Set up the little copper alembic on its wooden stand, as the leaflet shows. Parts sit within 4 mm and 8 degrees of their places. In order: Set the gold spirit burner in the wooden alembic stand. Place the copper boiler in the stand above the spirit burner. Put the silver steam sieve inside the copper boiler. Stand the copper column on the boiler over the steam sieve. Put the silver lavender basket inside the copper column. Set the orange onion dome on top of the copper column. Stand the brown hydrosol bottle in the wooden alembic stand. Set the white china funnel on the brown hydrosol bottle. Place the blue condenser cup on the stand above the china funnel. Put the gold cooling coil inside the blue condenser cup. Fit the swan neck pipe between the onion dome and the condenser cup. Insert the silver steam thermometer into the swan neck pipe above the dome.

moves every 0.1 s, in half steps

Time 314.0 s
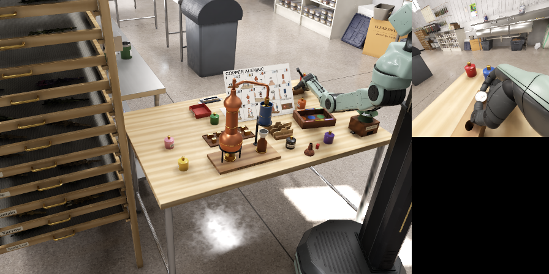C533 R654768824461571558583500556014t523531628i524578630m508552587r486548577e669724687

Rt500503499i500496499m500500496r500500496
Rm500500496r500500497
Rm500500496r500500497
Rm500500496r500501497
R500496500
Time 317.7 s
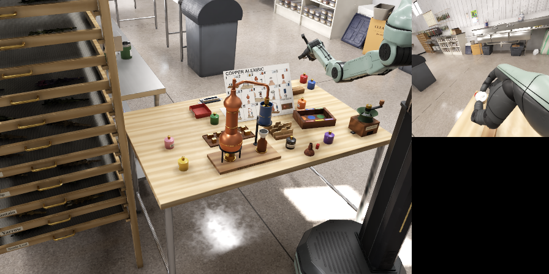C533 R654715824461571559583500556015t522532629i523578631m508554578r486551569e669680686

R500462500e500460500
R501466498e500462500
R501476498e498466499
R500488500e500478500
hold
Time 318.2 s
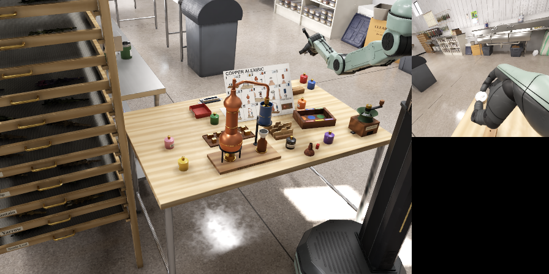C533 R654707824461571558583500556015t522532629i523578631m508554578r486551569e669670686

hold
hold
hold
R493484489
R485472477500498500500
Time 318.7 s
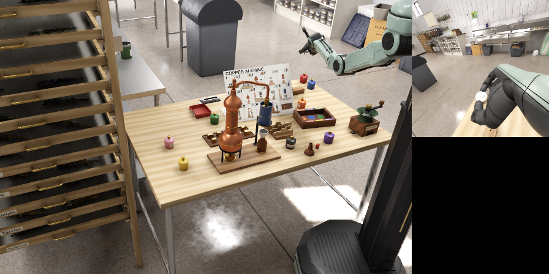C533 R653705823461571558583500556015t522532629i523578631m508554578r486551570e669671686

R473470460500494500500
R460472444500490500500
R449474433500488500500
R444476423500486500500
R441480418500484500500
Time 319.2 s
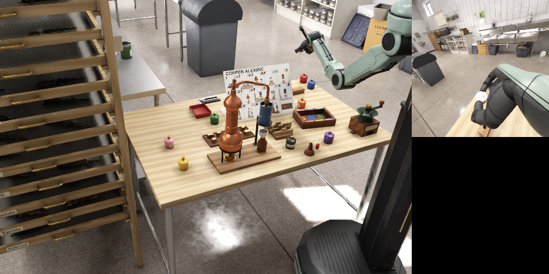C533 R640698805455571554577500564015t522532629i523578631m508554578r486551570e667684674

R439482417500484500500
R439482417500484500500
R440480415500484500500
R440480415498484499500
R442480416497484500500
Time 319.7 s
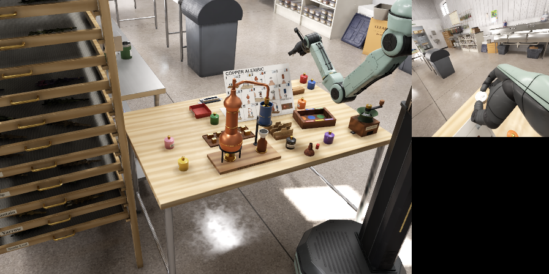C533 R624693781448571548567499574015t522532629i523578631m508554578r486551570e664695660

R442478416499484502500
R442478416500484500500
R443478415500482500500
R443476415499482502500
R443476415497484500500
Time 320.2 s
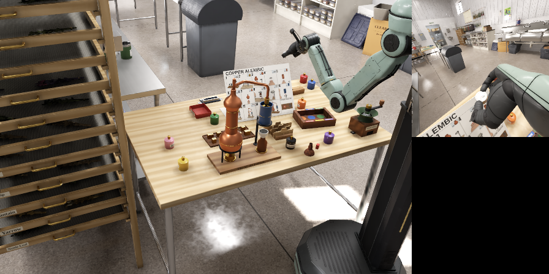C533 R608686758442571540555499583015t522532629i523578631m508554578r486551570e661701649

R444478413498484499500
R446476414500482500500
R444476413500482500500
R444476413500482500500
R446478414497482500500
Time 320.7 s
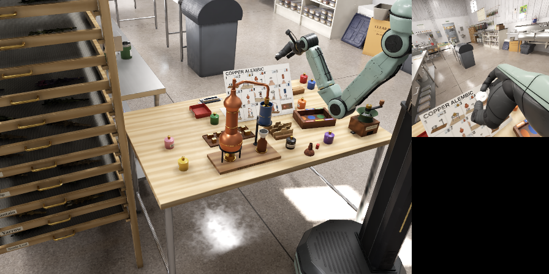C533 R593680733437571530542499591015t522532629i523578631m508554578r486551570e657704640

R446478414497482500500
R444478413500482500500
R446478412500482500500
R446478412498482499500
R444480413497482500500
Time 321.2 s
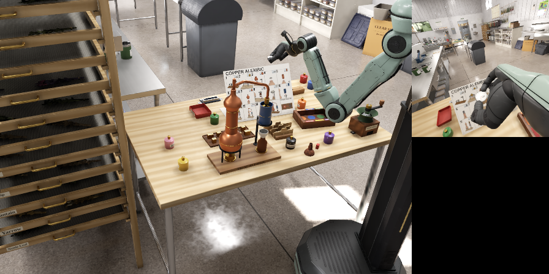C533 R578674708433571520527499596015t522532629i523578631m508554578r486551570e652704633

R444480413499482502500
R447480413500482500500
R447480413500482500500
R446480412500480500500
R447478413498480499500
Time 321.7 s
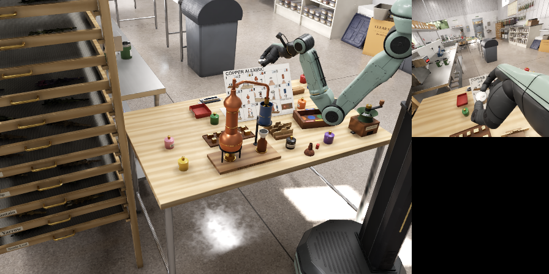C533 R564669684431571509511498599015t522532629i523578631m508554578r486551570e645704626

R450476413497482500500
R451476411499482502500
R451474411500482500500
R453472412500482500500
R454470411500482500500
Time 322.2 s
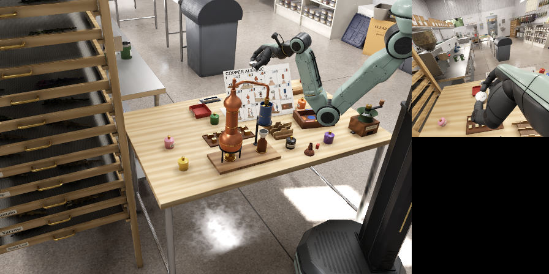C533 R550661659430571497494498600015t522532629i523578631m508554578r486551570e635700619

R456470412498482499500
R456472412497484500500
R457474411499484502500
R462480420500484500500t500502498
R471492435500486500500
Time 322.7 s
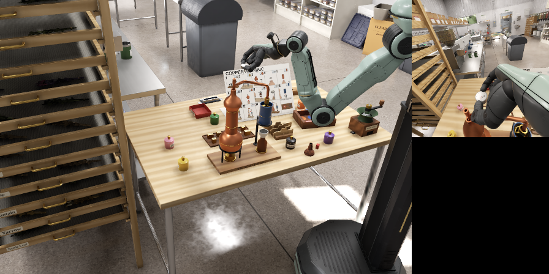C533 R539655635432572487480499598014t522532629i523578631m508554578r486551570e625695610

R480502458
R490508481499496502500
R497508495
hold
hold
